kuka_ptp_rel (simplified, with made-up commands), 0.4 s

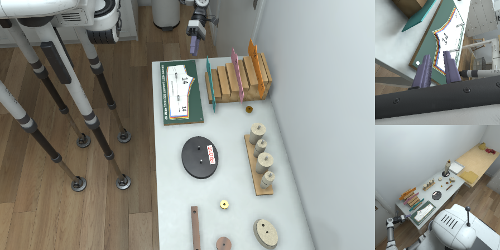R joints -86 91 106 108 30 76 26, 582 63 70, -23 -85 -47, -38 -37 85, 22. Torso joints 614. Base. Camera 463 -881 1010, 5 52 -85, 100 -9 1

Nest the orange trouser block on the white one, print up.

PTP_REL {A1 9.27, A2 -0.79, A3 -9.92, A4 -12.21, A5 3.50, A6 3.44, A7 17.44}
SET_torso({t1 -5.2})
